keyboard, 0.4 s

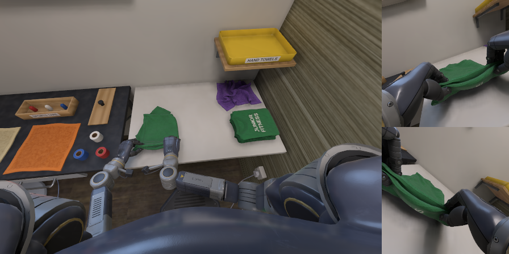R -107 675 290, 0 88 48, -10 -48 87, 1, tips 15 36 125, 22 54 127, 2 51 128, -13 48 122, -28 49 110. L -261 676 274, 38 79 48, 9 48 -87, 2, tips 15 -35 125, 21 -53 126, 1 -53 126, -13 -47 121, -27 -49 109. Base. Head -6 60. Camera 1536, 0 87 50, 100 0 0

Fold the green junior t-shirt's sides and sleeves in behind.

R> d3 f18 s27 i1 x1 L> d2 f19 s27 i1 j1 x2
